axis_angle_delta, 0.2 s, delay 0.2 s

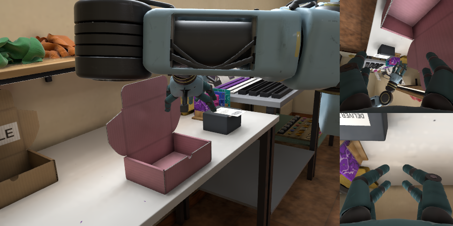R 656 -277 138, 44 1 -90, -2 100 1, 24, tips 19 -20 131, 19 20 131, -19 20 131, -19 -20 131. L 471 -10 205, 33 -62 -71, 88 47 0, 112, tips 18 64 131, 19 -65 131, -19 -65 131, -19 64 131. Base. Camera 8 653 428, 60 -74 -30, -79 -62 -5

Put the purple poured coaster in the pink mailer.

right position: 2.1 -1.3 -0.2; rotation: -0.04 -1.00 0.00 1.7; gripper: 2.4; thumb: 0.0 0.0 0.0; index: 0.0 0.0 0.0; middle: 0.0 0.0 0.0; ring: 0.0 -0.1 0.0
left position: -0.1 0.0 0.0; rotation: 0.29 -0.42 -0.86 0.5; thumb: 0.0 0.0 0.0; index: 0.0 0.0 0.0; middle: 0.0 0.0 0.0; ring: 0.0 0.1 0.0
base: 0.0 0.0 0.0
